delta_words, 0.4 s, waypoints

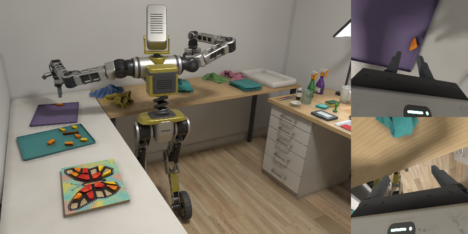R 130 492 2131, 0 100 0, 95 0 30, 110. L -780 660 1911, -1 100 0, -30 0 95, 43. Base. Camera 750, 1 39 92, 100 -1 0

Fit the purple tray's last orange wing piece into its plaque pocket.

R right 0 L left 17 down 41 away 12 ccw 1 B500500500
